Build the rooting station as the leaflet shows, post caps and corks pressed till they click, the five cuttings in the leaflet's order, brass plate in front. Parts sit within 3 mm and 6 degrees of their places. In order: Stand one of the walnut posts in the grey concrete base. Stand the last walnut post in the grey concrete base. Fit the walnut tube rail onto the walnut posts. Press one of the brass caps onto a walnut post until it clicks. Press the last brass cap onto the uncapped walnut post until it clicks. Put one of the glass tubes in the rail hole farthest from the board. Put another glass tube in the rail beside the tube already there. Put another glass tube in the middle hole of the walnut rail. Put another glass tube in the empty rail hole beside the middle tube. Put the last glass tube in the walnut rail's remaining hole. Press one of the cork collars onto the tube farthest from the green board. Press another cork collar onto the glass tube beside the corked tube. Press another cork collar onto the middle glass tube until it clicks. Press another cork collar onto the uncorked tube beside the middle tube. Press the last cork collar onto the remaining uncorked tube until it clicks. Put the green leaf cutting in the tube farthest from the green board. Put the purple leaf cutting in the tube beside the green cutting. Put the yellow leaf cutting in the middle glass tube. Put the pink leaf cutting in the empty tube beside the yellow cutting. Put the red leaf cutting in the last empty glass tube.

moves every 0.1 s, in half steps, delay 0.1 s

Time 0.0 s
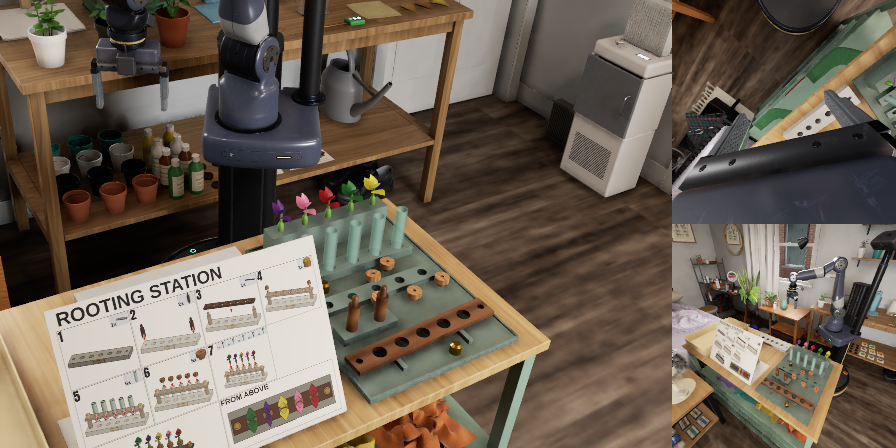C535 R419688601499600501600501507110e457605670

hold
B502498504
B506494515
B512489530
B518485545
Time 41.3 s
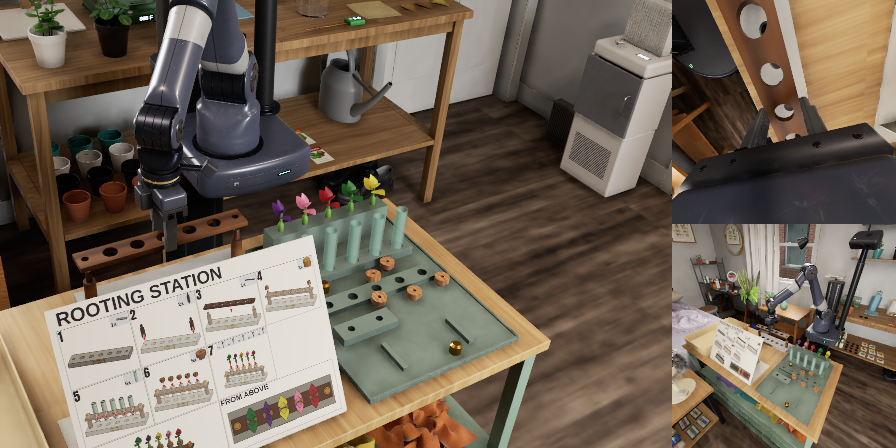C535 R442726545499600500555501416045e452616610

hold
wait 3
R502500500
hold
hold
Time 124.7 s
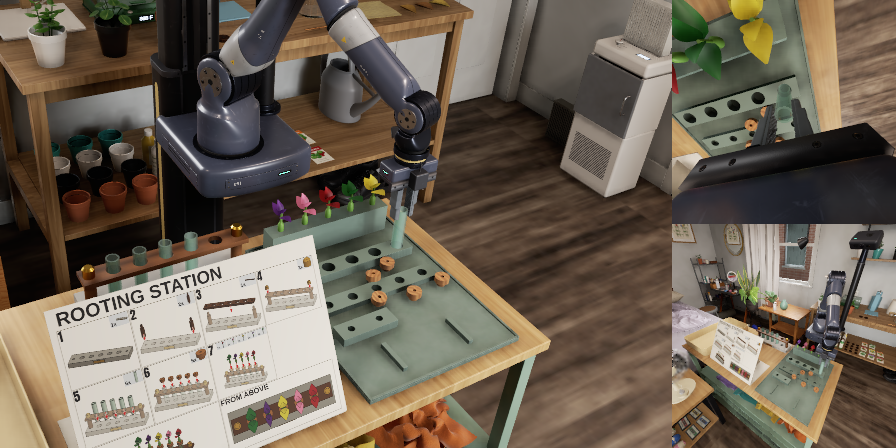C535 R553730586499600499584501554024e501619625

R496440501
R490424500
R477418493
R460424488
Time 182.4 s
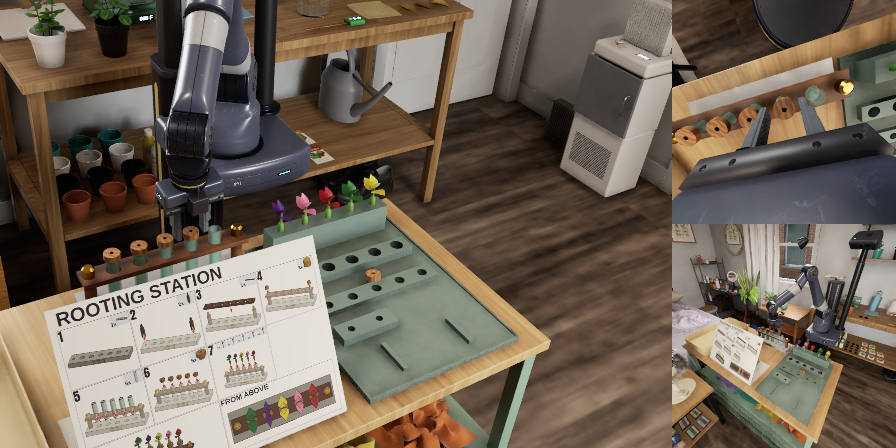C535 R452724552496598518584494554042e457617608

R510456502498500500500
R527460504498500498500
R547470505496500499500
R572484507493500497500
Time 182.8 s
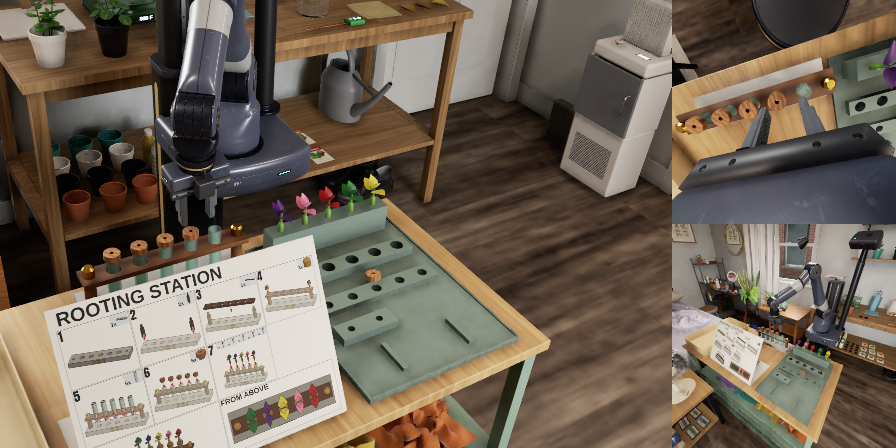C535 R457716553496599516584494554042e458614613

R591500511489502494500
R601512511487502494500
R603518511487500494500
R600522509487500492500
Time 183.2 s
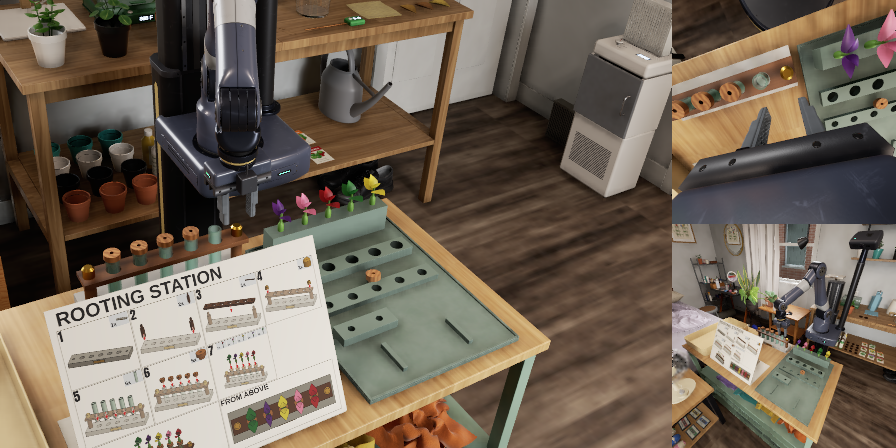C535 R477717555500600508584496554042e464611618

R601526511487502492500
R601530511485502492500
R601530511485500492500
R598530509485500492500
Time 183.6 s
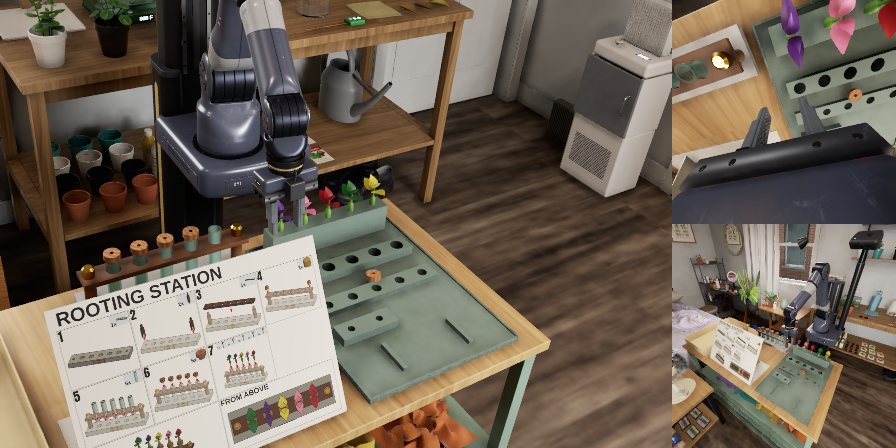C535 R499723557505600497584498554042e472612619

R600532509485500492500
R600534509485502492500
R598534509487502492500
R593536510487500492500
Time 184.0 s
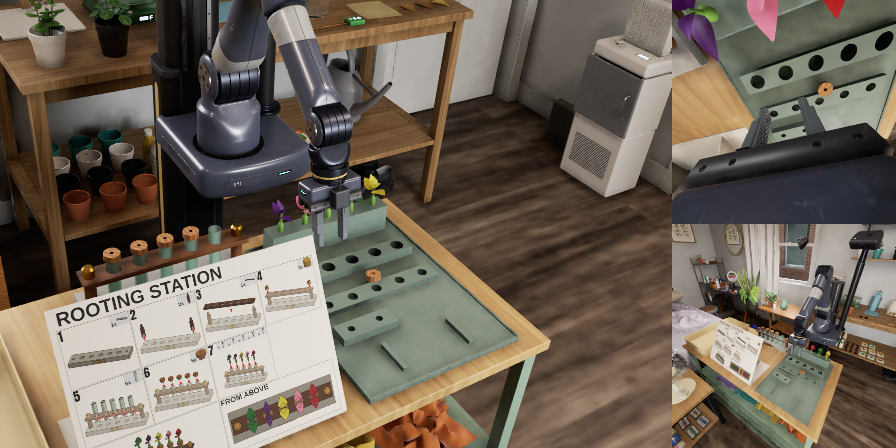C535 R520730559509599486585499553042e481614618

R584536510489500494500
R568532506493500495500
R549530505495500497500
R531530503
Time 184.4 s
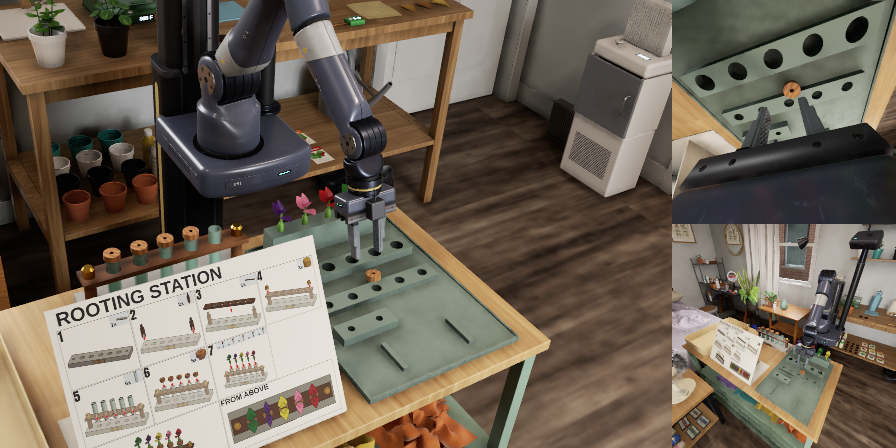C535 R537737560513597480584500553042e492619616

R512528502
R502518502
R498508502
hold
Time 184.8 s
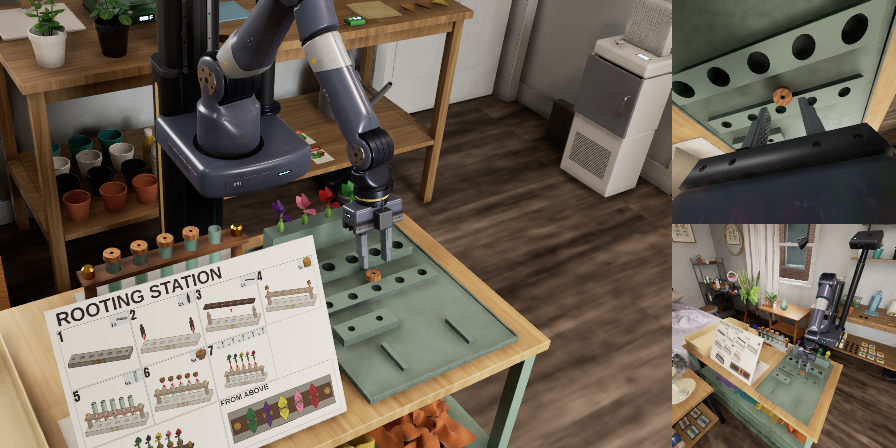C535 R541742561514597479584500554042e496622614

hold
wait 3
R496496499
hold
R498498500
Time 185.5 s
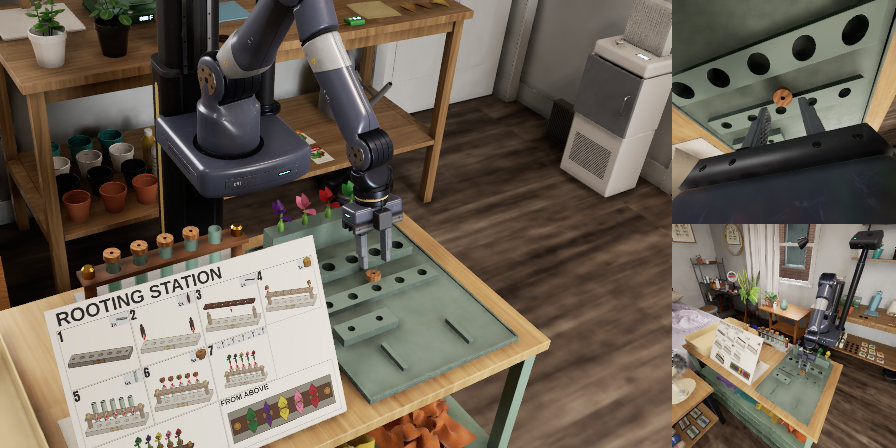C535 R540743561514597479584500554042e496622614

hold
hold
R498510502500500502500
R499522504
R499528504
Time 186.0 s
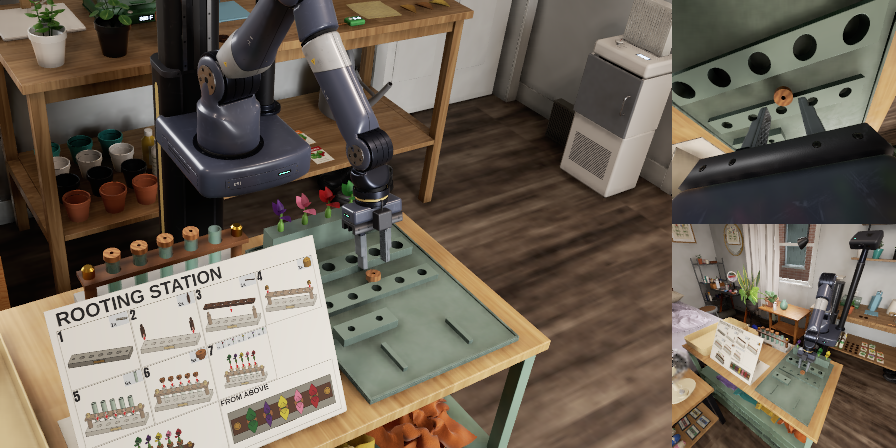C535 R540743561513597479584500554042e497623614

R498528502498500500500
R498526500
R498520500
hold
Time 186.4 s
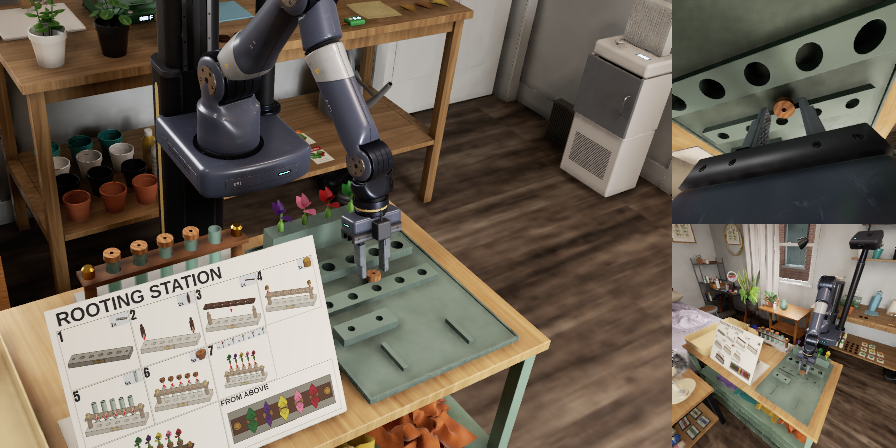C535 R540750561512597478584501554042e499626611

R498502500
hold
hold
R498498500500500500460
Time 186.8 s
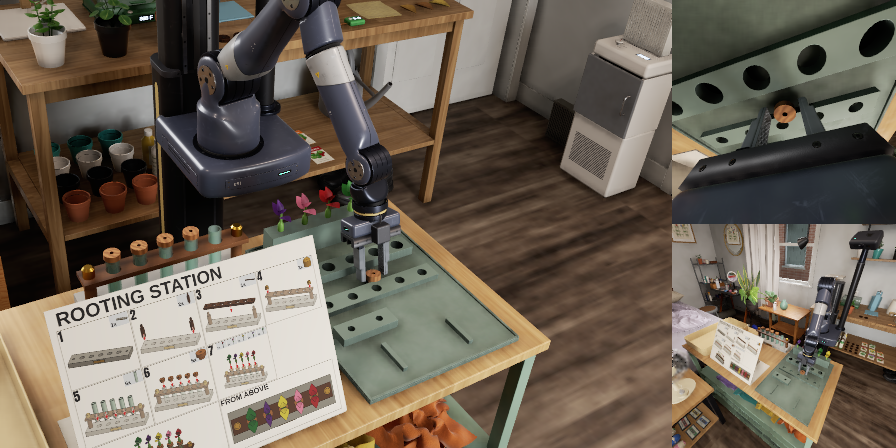C535 R540751561512597478584501553042e500627610

R498498502500500500460
R498498502500500500460
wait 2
R498498500500500500465
hold
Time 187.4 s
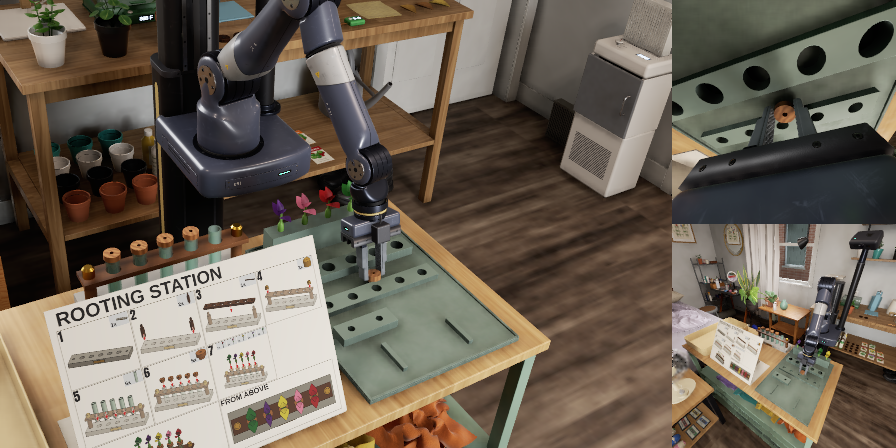C535 R540751561512597479584501554029e500627611

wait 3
R498484500
R496466501
R486450500
R472442500502500500500
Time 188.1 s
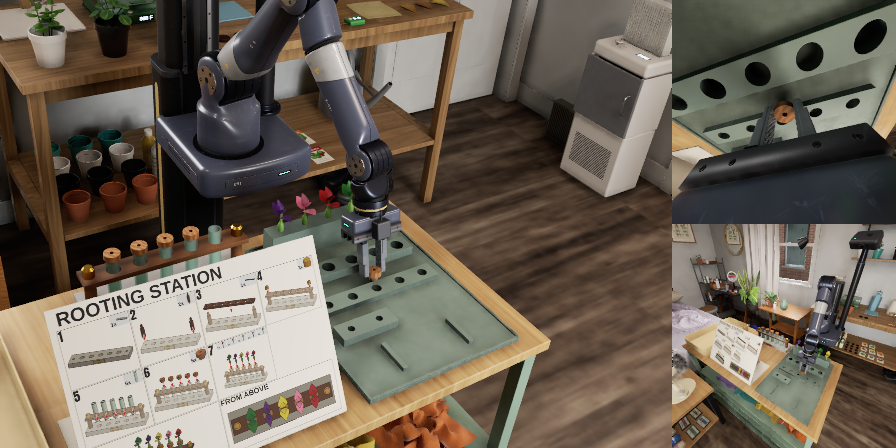C535 R540747561512597478584501554028e498625612

R449438500504500501500
R427440499
R411446497505500503500
R405454498507498503500
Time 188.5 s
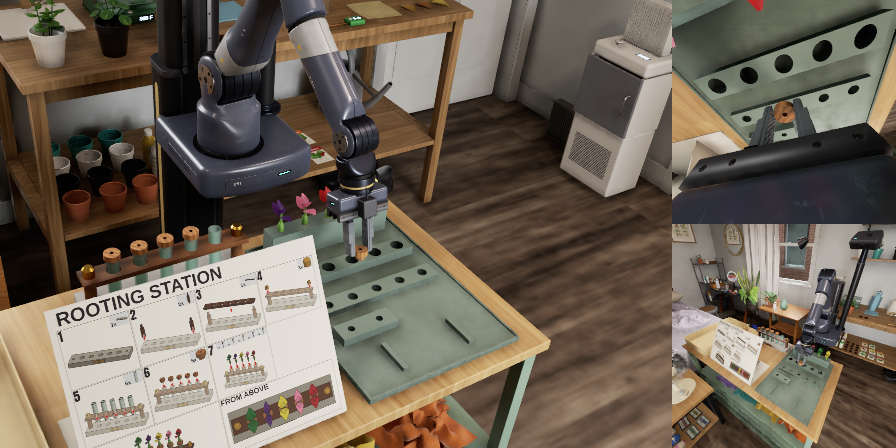C535 R530735561512597480584501554028e488617618

R401460499507498505500
R400464497507500505500
R396466497507500505500
R396468497505500503500
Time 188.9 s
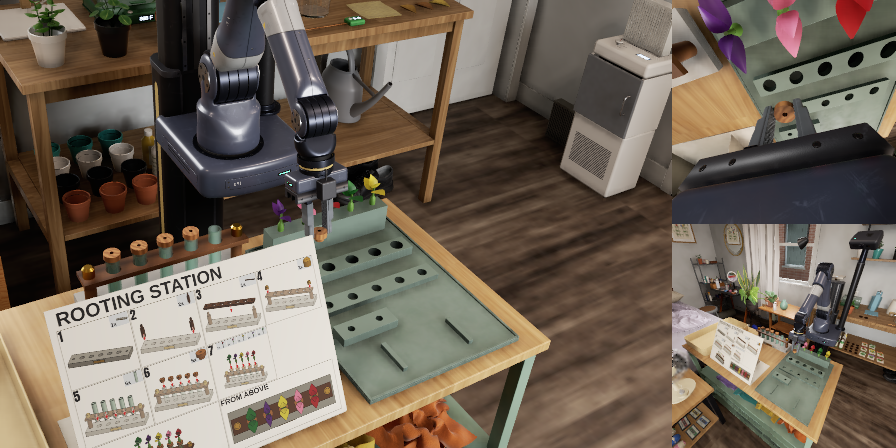C535 R509726561510598485584500554028e476611623

R397472499505500503500
R396474497507500505500
R396476497507500505500
R403478498505500505500
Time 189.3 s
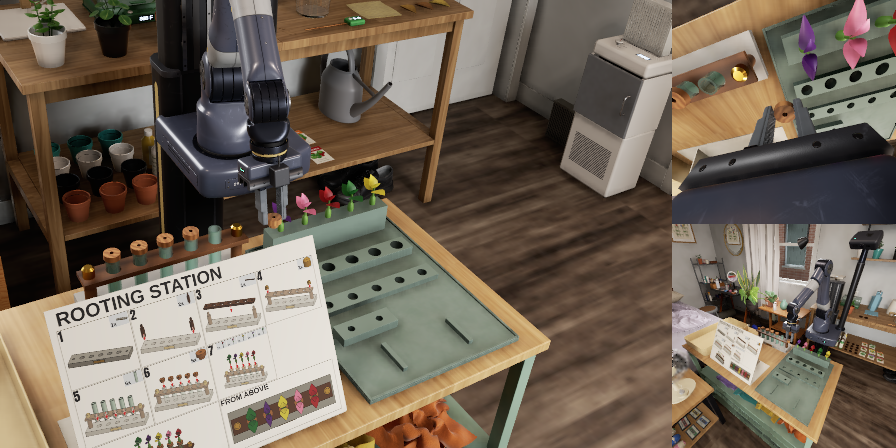C535 R487720560507599489584500554028e466607628

R413484499
R425490497503500504500
R443500498
R461508498
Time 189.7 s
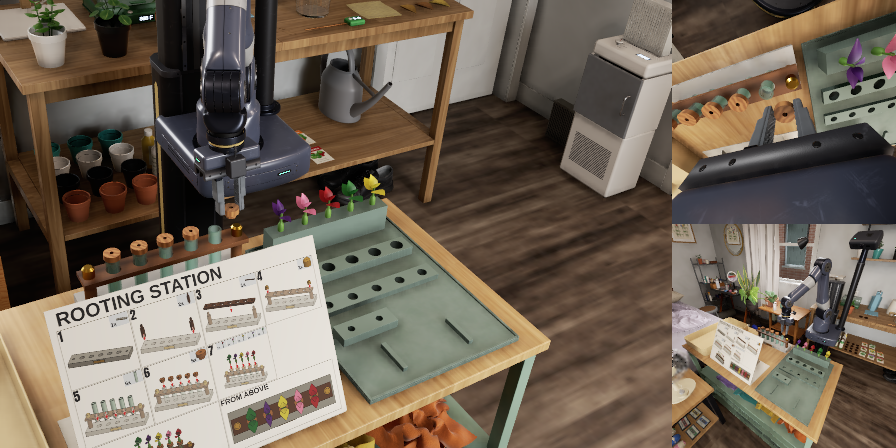C535 R468716560505600492584500554028e460606630

R478518499
R492522499
R500514500
R500504500
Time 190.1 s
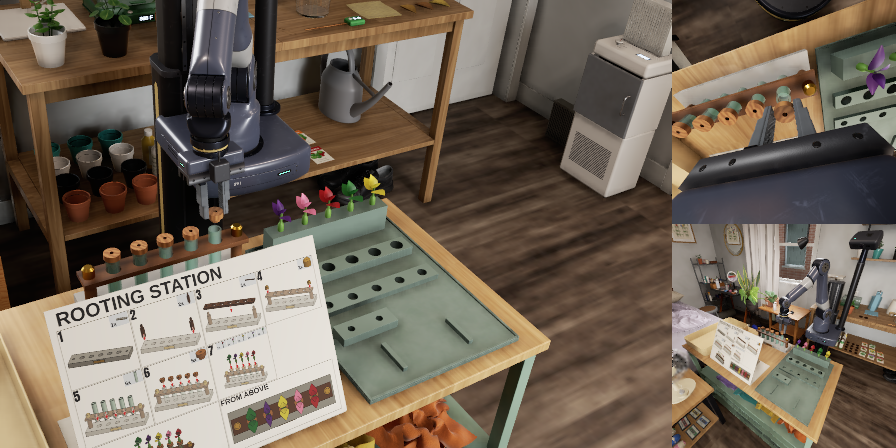C535 R463720560505600493584500554028e459607628

hold
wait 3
R502500502
hold
R500500500
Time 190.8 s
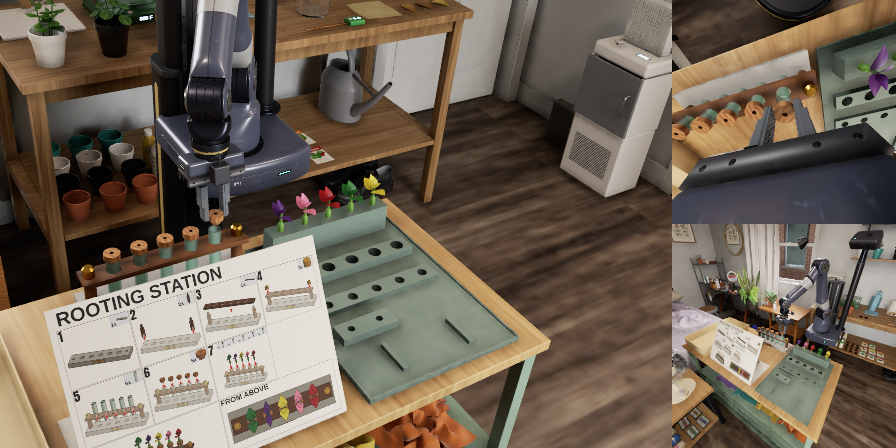C535 R463720560505600493584500554028e459607627

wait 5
R498502502
R498506502
R498508500498500500500
R498510500
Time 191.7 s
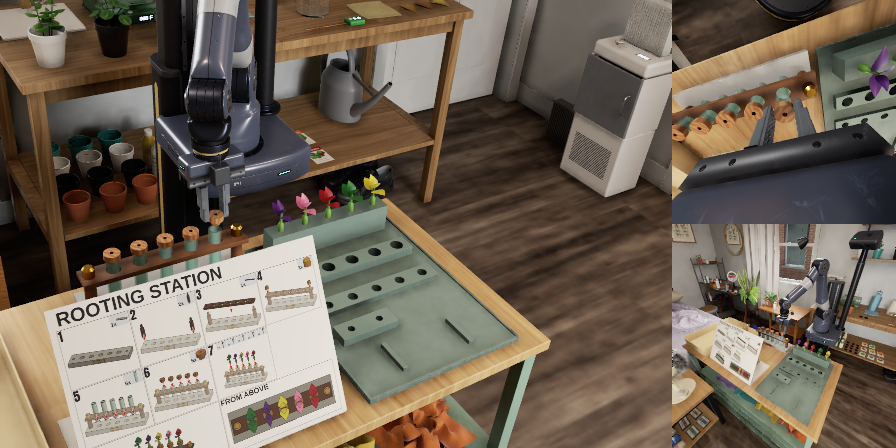C535 R463721560505600493584500554028e459607627

R498510500498500500500
R498510500
R498510500
R500510500
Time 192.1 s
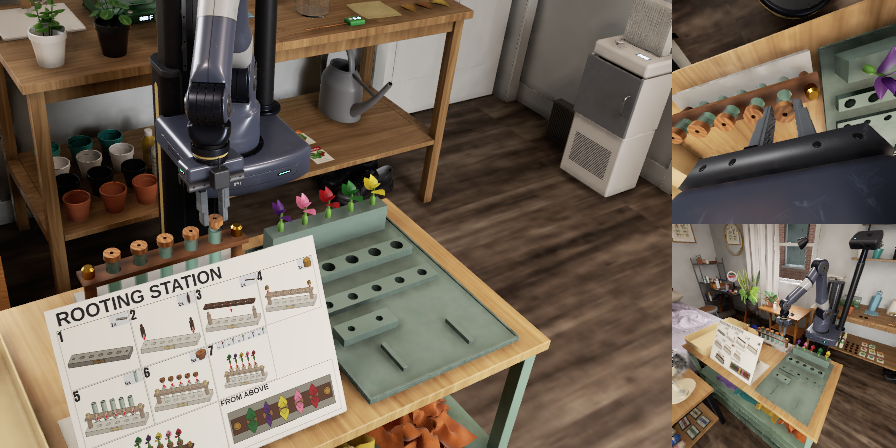C535 R462723560504600491584501555028e459608626

R500508502
R500508502
R500510500
R500510500
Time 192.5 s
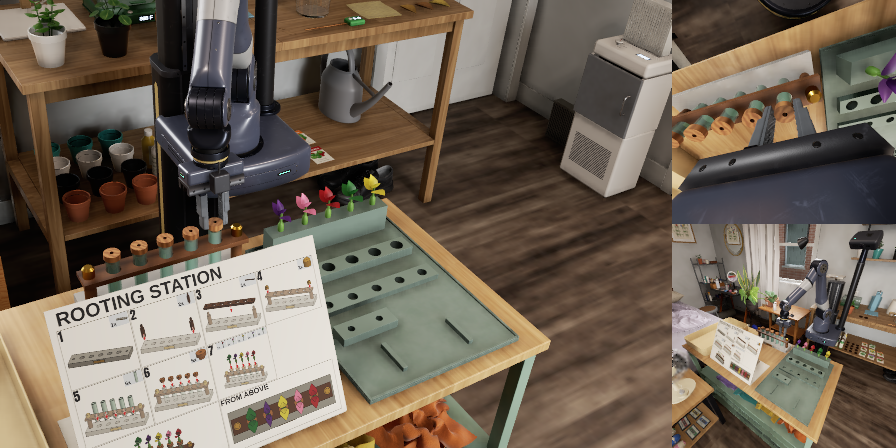C535 R462725560504600491584501555028e459608624

R498508500
hold
hold
R500500500
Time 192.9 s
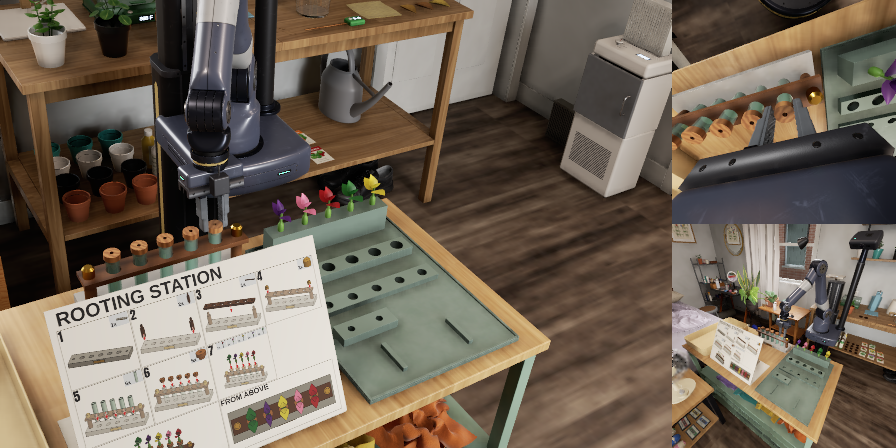C535 R462726560505599491584501555028e459609623

hold
hold
hold
R500500500500500500514
R500500500500500500512
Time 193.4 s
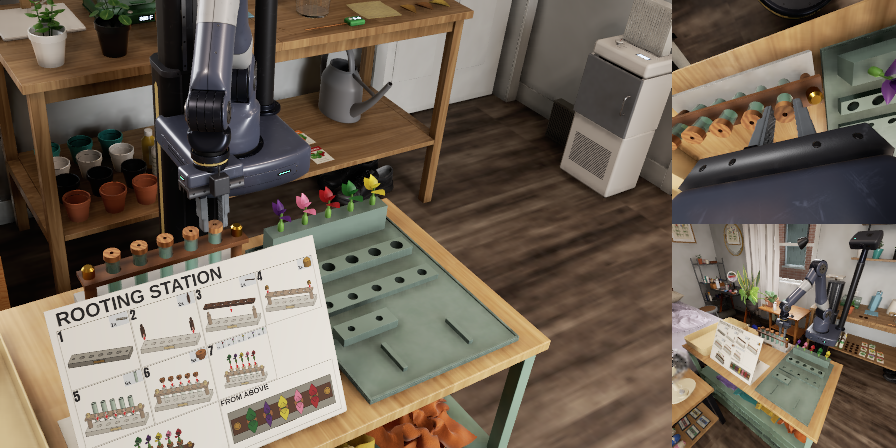C535 R462726560504600491584501555028e459609623

hold
hold
R498496502
R498488502
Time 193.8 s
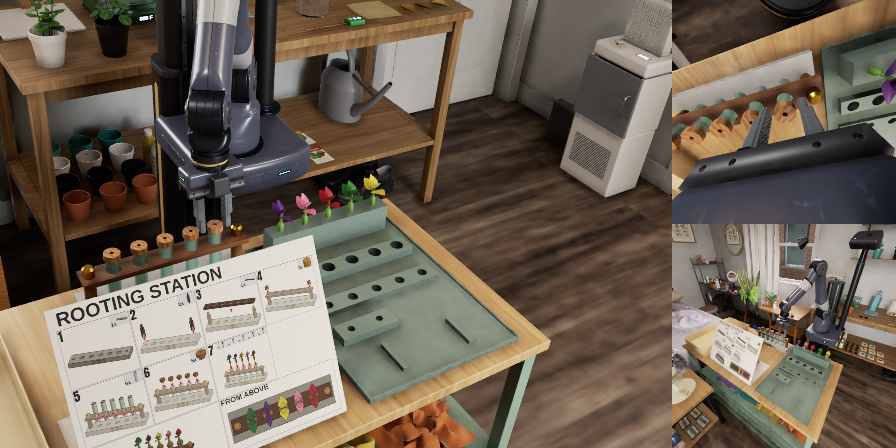C535 R462726560504600491584501555040e459609623

R500480502
R500470500
R500466500
R500470500
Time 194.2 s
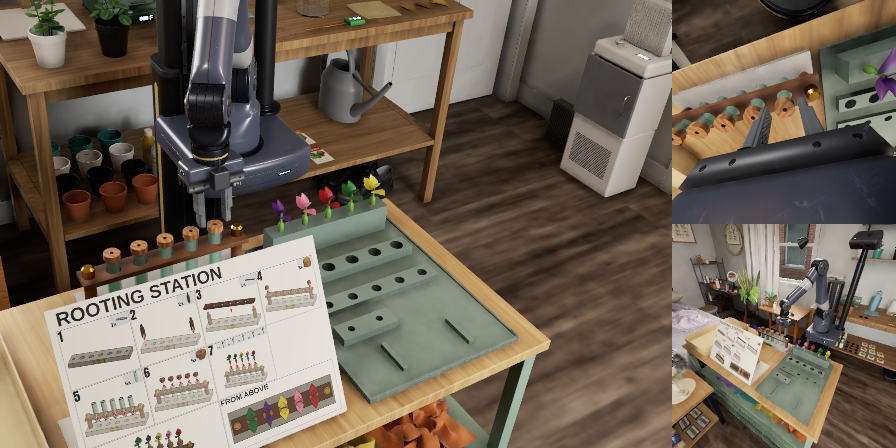C535 R462722560504600491584501555040e459608626

R500480500
hold
hold
hold
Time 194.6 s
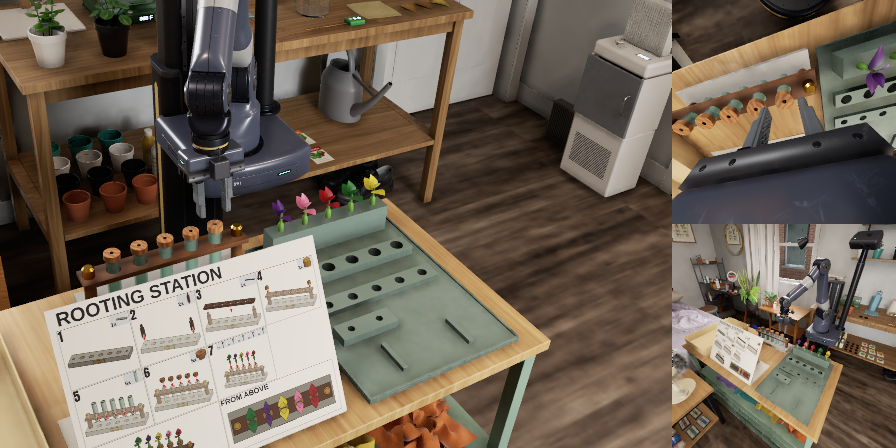C535 R462718560504600491584501554040e459607629

B498499500
B488496500
R498498502 B474491500
B460486500
B452482500
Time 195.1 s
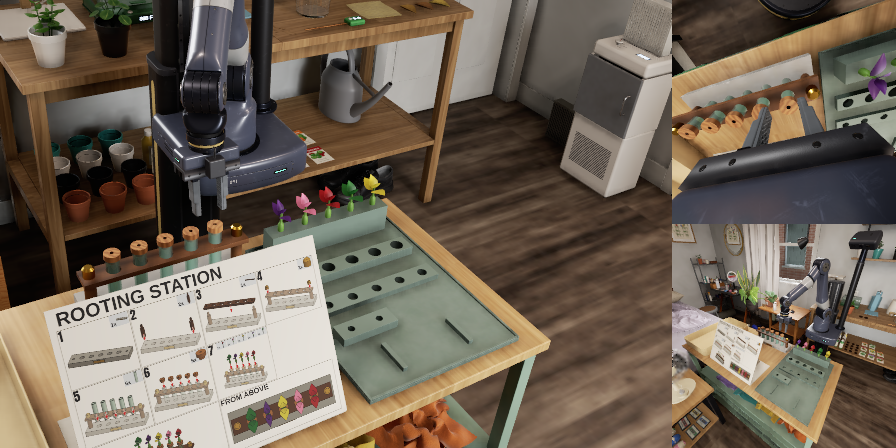C535 R459718563504600491584501555040e455607633

B450482500
B453483499
B462486499
B475491500
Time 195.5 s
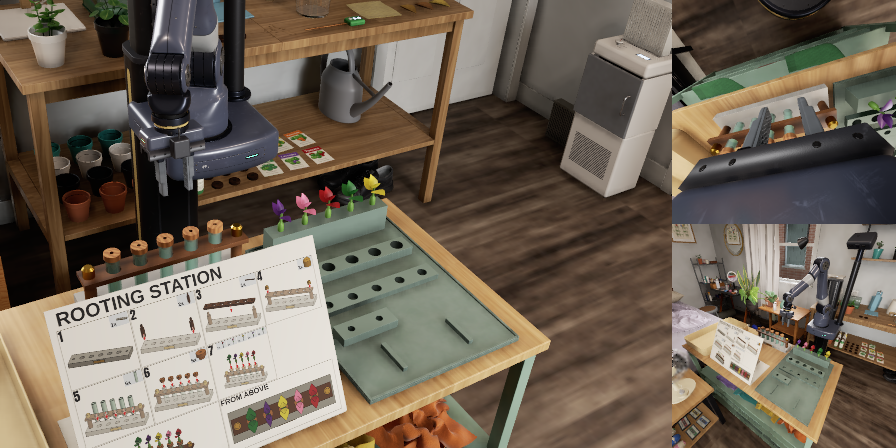C535 R440718577504600491584501554040e437607647

hold
hold
hold
hold
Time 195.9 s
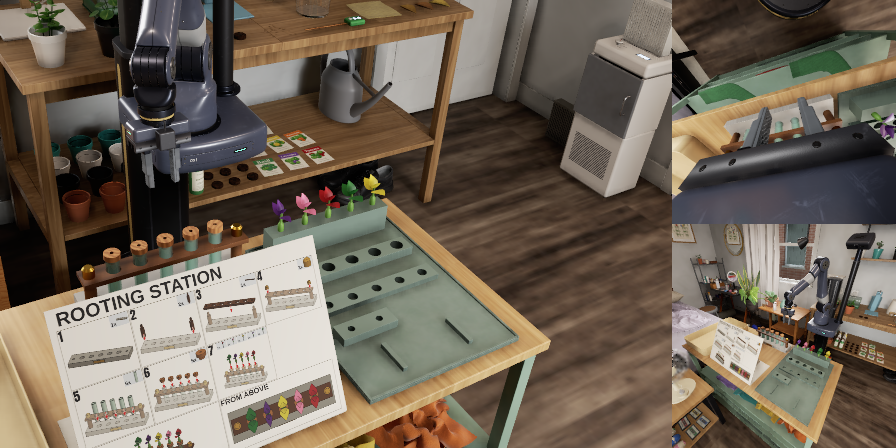C535 R435718581504600491584501554040e432607651

hold
hold
R502500502500500500490
R513502508500496500500
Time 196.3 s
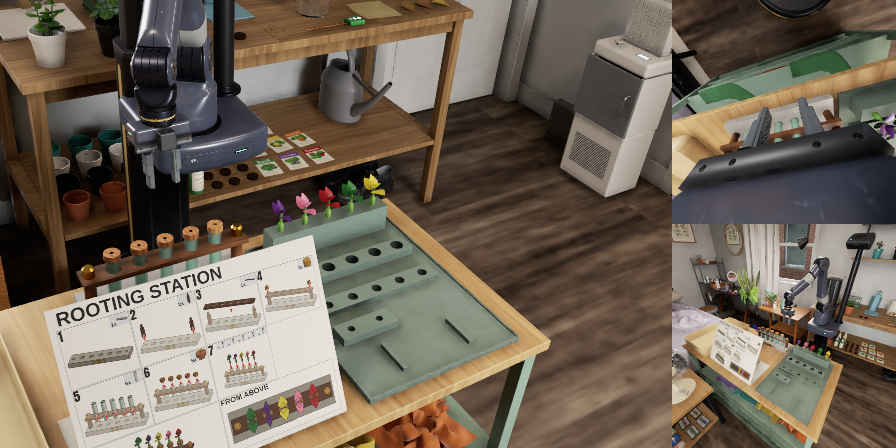C535 R435718581504600491584501554040e432607651

R531504518498494498500
R553506526491494495500
R568508532484496490500
R573510531478502487500
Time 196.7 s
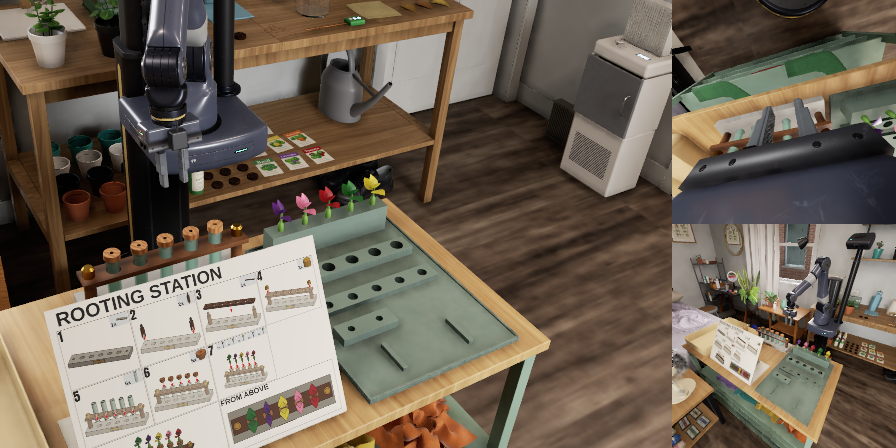C535 R442719584506599489582501557030e434606654

R571510530471508484500
R571508530469508482500
R573506531469508480500
R575506531471508480500
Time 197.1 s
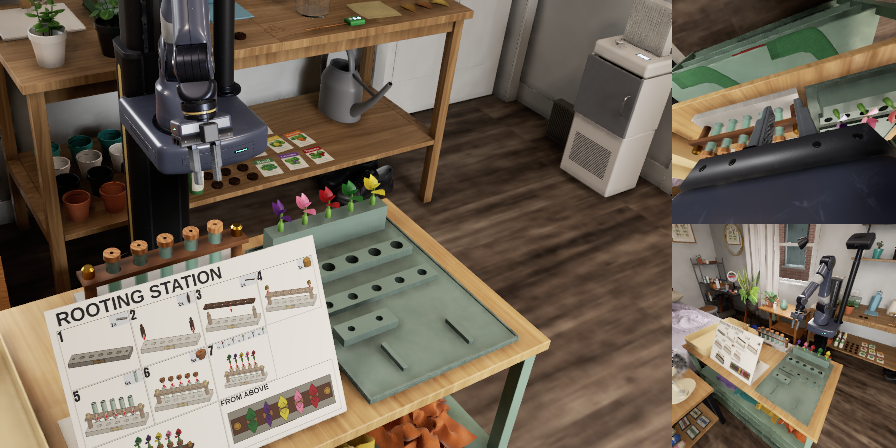C535 R458721591516594469584504554030e435604663

R580508535472506478500
R578508535475502480500
R578508537475500482500
R583506538475498483500
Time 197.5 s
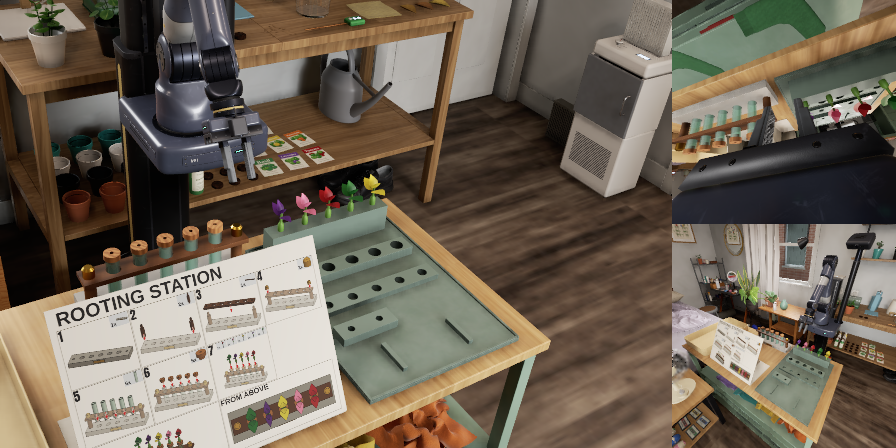C535 R474723598527582450587502550030e438603666

R585506538477496483500
R582508536477496483500
R584508536475494483500
R584510532474494486500
